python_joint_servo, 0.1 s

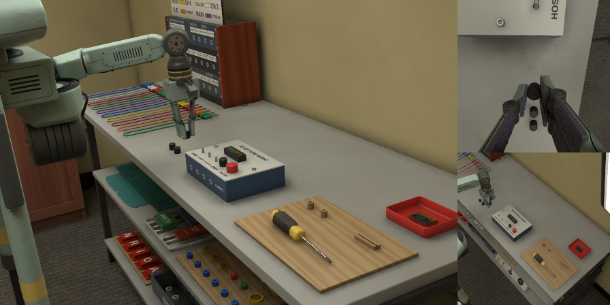R joints -86 98 79 110 79 97 67, 622 228 92, 0 0 -100, -100 5 0, 18. Torso joints 610. Base. Camera -8 -1182 576, 44 83 -34, 86 -50 -8
arm.servo_j([-1.498, 1.712, 1.381, 1.923, 1.372, 1.697, 1.170])
arm.gripper.move(0.018)
torso.move(0.610)
base.move(0.000, 0.000, 0.000)

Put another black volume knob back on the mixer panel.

arm.servo_j([-1.449, 1.738, 1.353, 1.998, 1.323, 1.696, 1.039])
arm.gripper.move(0.010)
